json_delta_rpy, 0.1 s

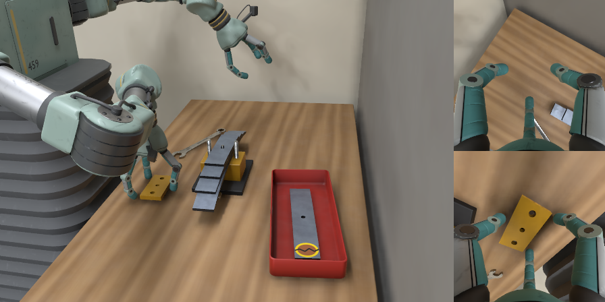R 315 -2 860, 0 0 -100, -100 -1 0, 88, tips 0 -52 147, 45 26 147, -45 26 146. L 498 418 1040, 57 25 -78, 75 -55 37, 80, tips 0 48 147, 41 -24 147, -41 -24 147. Base. Camera 698 -824 1368, -21 87 -44, 98 21 -4

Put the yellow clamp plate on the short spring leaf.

{"right": {"grip": 0.61, "thumb": {"thumb_x": 0.0, "thumb_y": 2.1, "thumb_z": 0.0}, "index": {"index_x": -2.2, "index_y": -1.1, "index_z": 0.0}, "middle": {"middle_x": 2.1, "middle_y": -1.1, "middle_z": 0.0}}}
